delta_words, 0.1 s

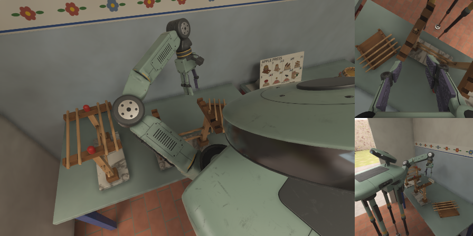R 73 473 580, 28 93 -24, -65 0 -76, 52. Base. Camera 1590, 0 76 64, 100 0 0

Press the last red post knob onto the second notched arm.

R left 32 up 1 away 3 tipaway 1 ccw 13 tipleft 2 B500500500
